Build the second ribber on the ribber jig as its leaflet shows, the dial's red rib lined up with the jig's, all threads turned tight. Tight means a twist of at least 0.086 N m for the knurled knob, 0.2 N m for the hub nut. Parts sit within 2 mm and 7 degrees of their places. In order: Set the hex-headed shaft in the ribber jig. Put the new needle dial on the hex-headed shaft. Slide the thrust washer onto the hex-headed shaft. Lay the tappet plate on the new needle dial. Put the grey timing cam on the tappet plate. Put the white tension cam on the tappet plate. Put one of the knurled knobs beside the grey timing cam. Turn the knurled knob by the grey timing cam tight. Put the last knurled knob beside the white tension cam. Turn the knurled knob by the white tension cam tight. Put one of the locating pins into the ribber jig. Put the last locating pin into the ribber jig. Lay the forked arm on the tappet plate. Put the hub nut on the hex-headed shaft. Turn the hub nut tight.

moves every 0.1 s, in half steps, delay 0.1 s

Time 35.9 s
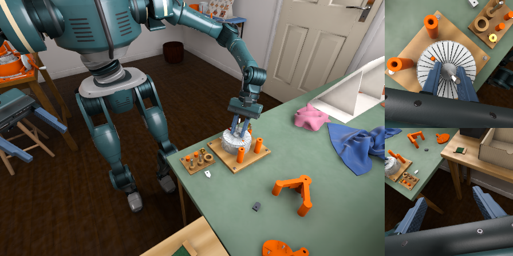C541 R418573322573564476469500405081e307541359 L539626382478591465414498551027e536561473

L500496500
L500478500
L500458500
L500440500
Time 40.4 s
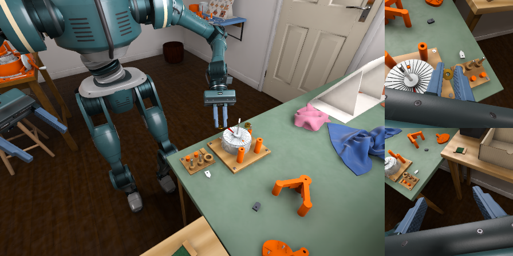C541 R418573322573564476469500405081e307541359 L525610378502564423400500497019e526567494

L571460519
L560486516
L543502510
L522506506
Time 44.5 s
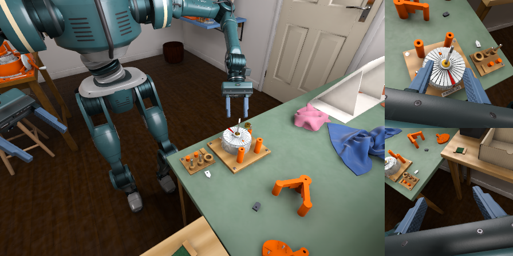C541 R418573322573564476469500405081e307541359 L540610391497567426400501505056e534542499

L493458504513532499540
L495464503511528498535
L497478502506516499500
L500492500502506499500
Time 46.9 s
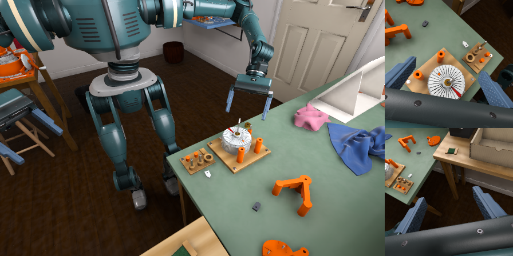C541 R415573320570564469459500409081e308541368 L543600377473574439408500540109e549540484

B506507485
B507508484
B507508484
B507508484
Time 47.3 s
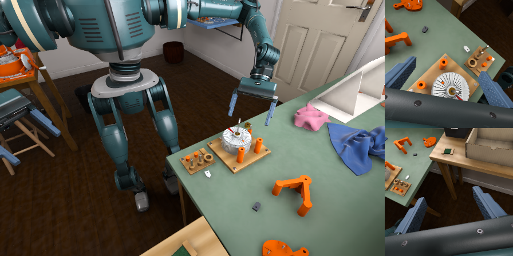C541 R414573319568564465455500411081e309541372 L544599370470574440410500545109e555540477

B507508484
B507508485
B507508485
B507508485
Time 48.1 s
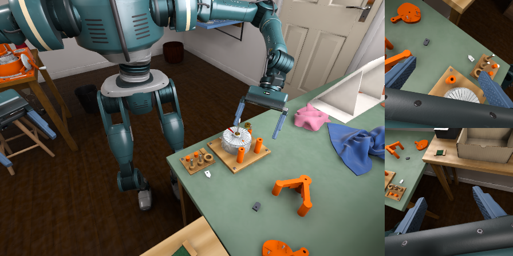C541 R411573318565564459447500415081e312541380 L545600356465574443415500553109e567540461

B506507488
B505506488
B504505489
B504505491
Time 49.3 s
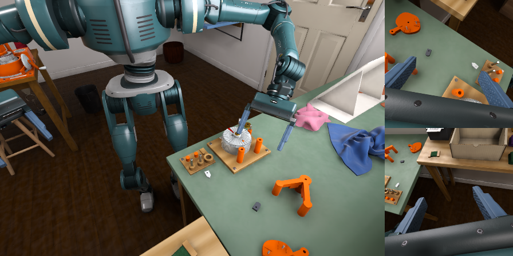C541 R409573317562564455441500419081e315541387 L545599346461574445419500558109e575540448

hold
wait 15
L502500499500486500500
L505498497500472500500
L505496497500460500500
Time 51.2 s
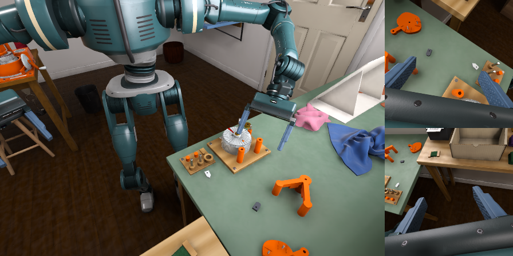C541 R409573317562564455441500419081e315541387 L546600346463574444416500555109e575539449

L508494498502454499500
L506496499501458502500
L505496497501466502500
L503498498500478500500
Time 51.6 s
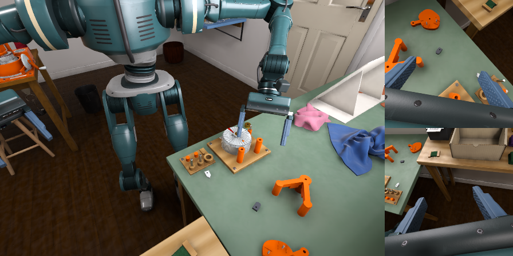C541 R409573317562564455441500419081e315541387 L547599346482574436404500528109e575534450

hold
hold
hold
B499502497
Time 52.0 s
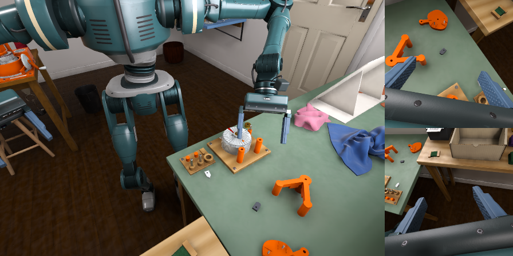C541 R409573317562564455441500419081e315541387 L547598346488574434402500518109e575534450

B496506490
B493512481
B490518472
B487523464
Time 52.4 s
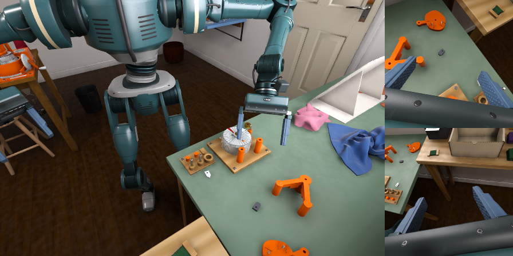C541 R407573321560564452438500421081e315541392 L547598344486574435402500522109e578534448

B484527456
B483531451
B482534447
B481536444
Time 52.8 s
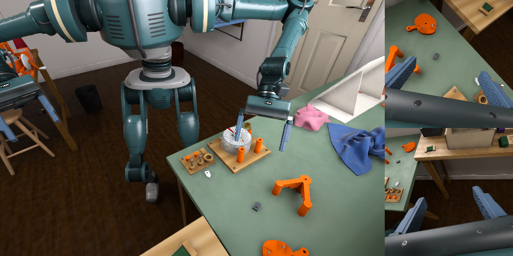C541 R402573336553564445428500431081e321541417 L544598340477574437406500535109e588534439

B480537442
B479537441
B480536443
B482534446
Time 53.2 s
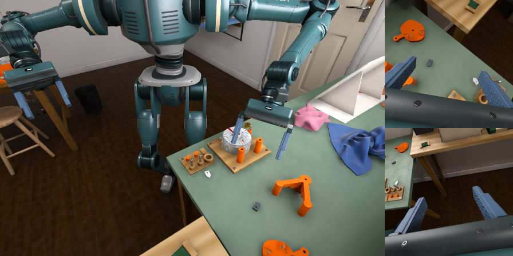C541 R400573356543564436417500444081e334541450 L540598335466574442414500551109e600534425

B483532450
L500500500 B484528456
B487523463
B490518471
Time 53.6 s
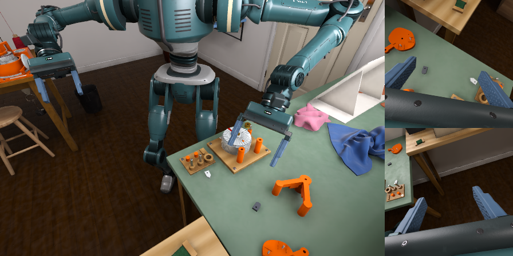C541 R401573373533564431410500457081e349541477 L536598332458574448422500563109e609534411

B493513479
B495507488
hold
hold
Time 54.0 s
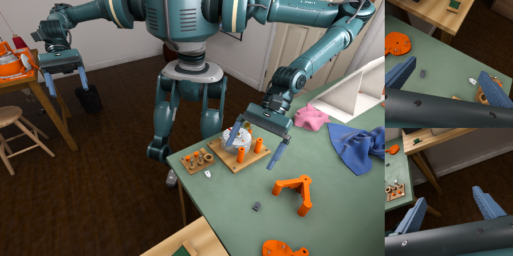C541 R401573379529564429407500462081e357541488 L534598331455574450426500567109e612534405

hold
hold
hold
hold
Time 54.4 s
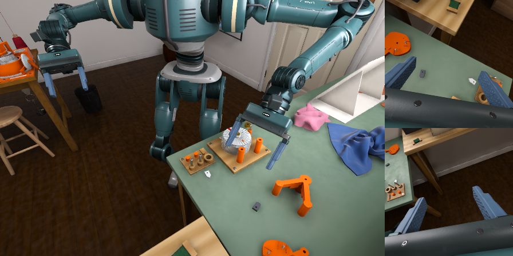C541 R401573379529564429408500462081e357541488 L534598331455574450426500567109e612534405

L505510485
L513524470
L520538451
L525546439500502500500
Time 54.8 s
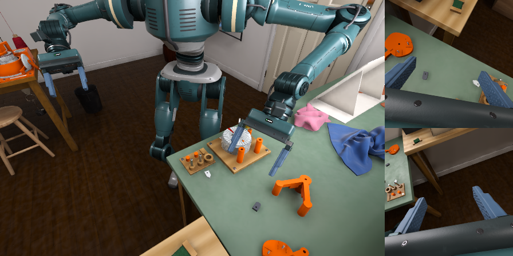C541 R401573379529564429408500462081e357541488 L535601328455574450426500567109e612538404

L528552428
L532558424
L534558423
L533558421497502499500
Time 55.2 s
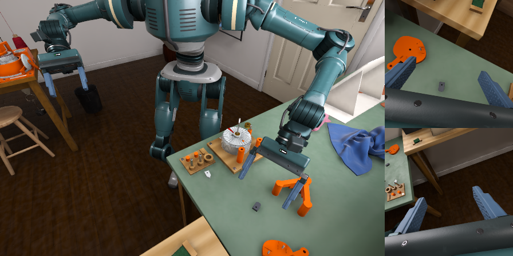C541 R401573379529564429408500462081e357541488 L542614311454574451427499568109e606553401

L533558421
L533558421
L533552425
L529546435499500498500
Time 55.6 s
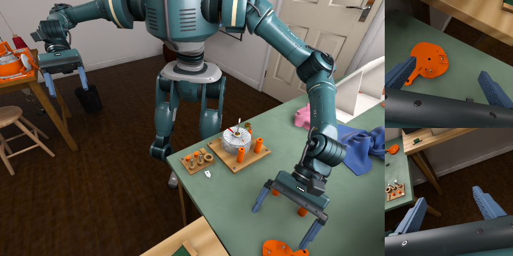C541 R401573379529564429407500462081e357541488 L549626294453574452427499569109e594566393

L524534449
L515522466
L509512483
L503504494
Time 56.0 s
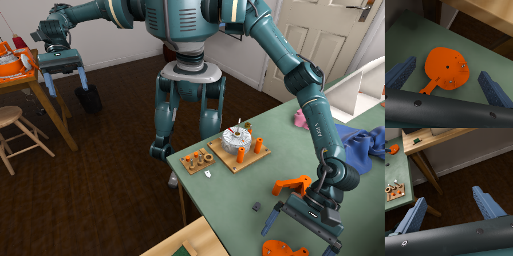C541 R401573379529564429407500462081e357541488 L554633285453574452428499569109e582571384

hold
hold
L496514500
L491526501
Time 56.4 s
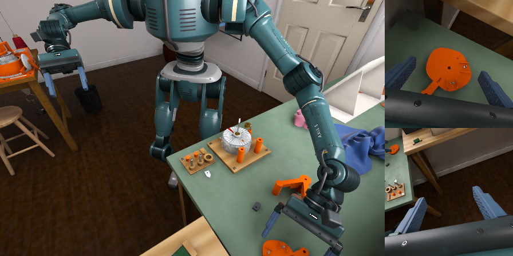C541 R401573379529564429408500462081e357541488 L554634285454574451427500569109e581571383

L488528495
L491524492
L492520491
L493516492
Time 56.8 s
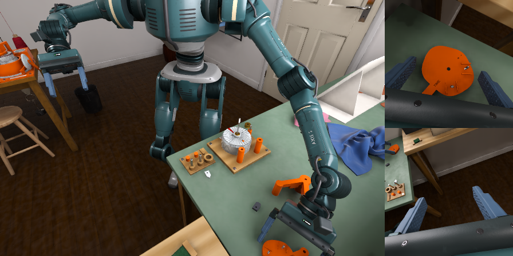C541 R401573379529564429408500462081e357541488 L551640284454574452427500569109e577573382

L495508496499498498500
hold
hold
L500500500500500500460
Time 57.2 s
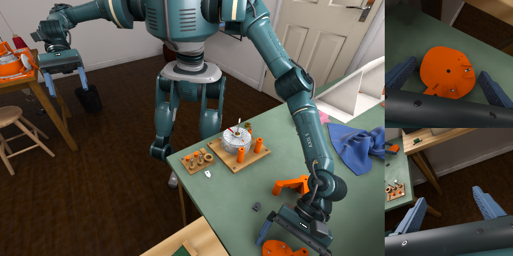C541 R401573379529564429408500462081e357541488 L551641283455574451427500568109e574573380

L500500500500500500460
L500500500500500500460
L500500500500500500460
L500500500500500500490
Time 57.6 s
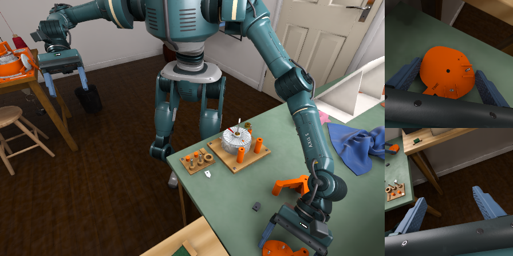C541 R401573379529564429408500462081e357541488 L551641283455574451427500568093e574573380

L500500500500500500490
L500500500500500500490
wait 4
L495484507500502500500
L486466520500506500500
L468454544500512500500
L451450567501516502500
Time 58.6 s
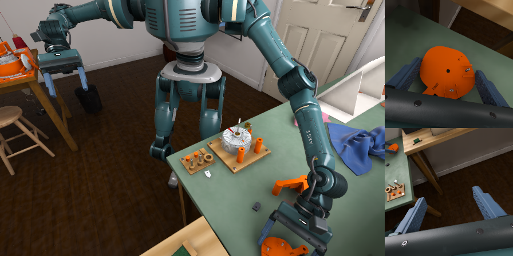C541 R401573379529564429408500462081e357541488 L549638285454574452428501569093e578573383

L443446581501520502500
L439444586501522502500
L436446585501522502500
L436448585500522500500
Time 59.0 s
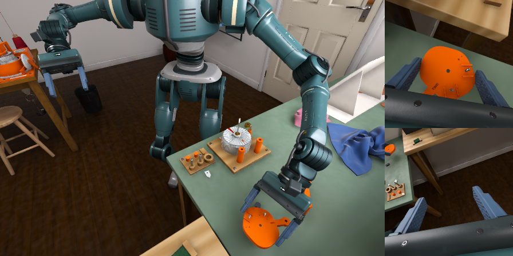C541 R401573379529564429408500462081e357541488 L538626301448574458438501578093e592568392

L437450587500524500500
L437452587501524502500
L438452584501522502500
L438452584500522500500
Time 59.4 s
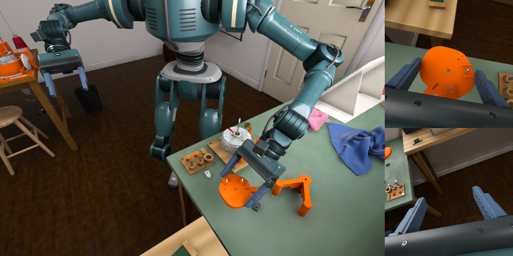C541 R401573379529564429408500462081e357541488 L524615319442574467452501588093e600561396

L437452587500522500500
L439454586501522502500
L441454582501522502500
L447458572500520500500
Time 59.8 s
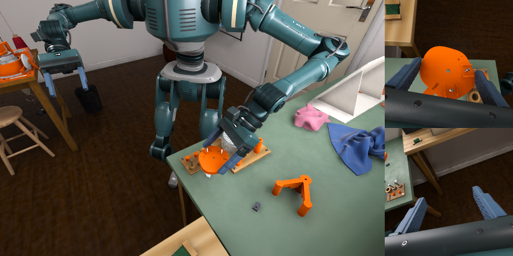C541 R401573379529564429408500462081e357541488 L510605338437574477467501594093e603557397

L458468556500516500500
L474480538500510500500
L486490520
hold
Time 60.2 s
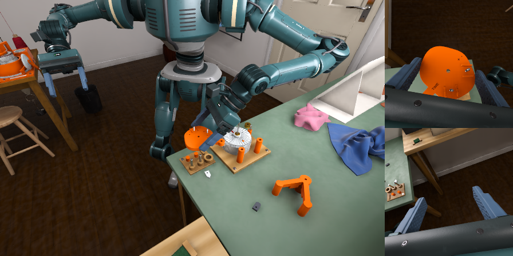C541 R401573379529564429408500462081e357541488 L501598350435574484477501597093e602557396

hold
hold
hold
B500500501
B500500506
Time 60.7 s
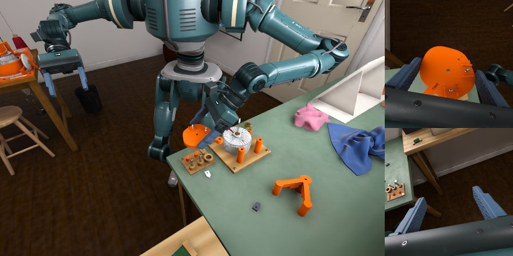C541 R401573379529564429408500462081e357541488 L500597351435574484478501598093e601558396

B501500515
B502501525
B502502536
B502502545
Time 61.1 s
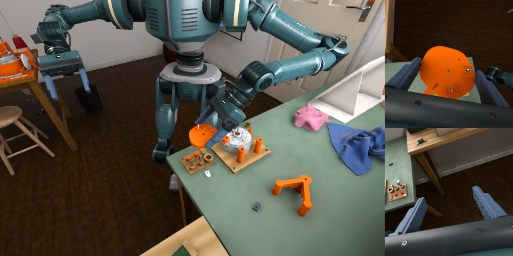C541 R406573373533564431410500457081e356541482 L506597351436574481473501596093e604558400

B503502554
B503502562
B503503569
B504503572
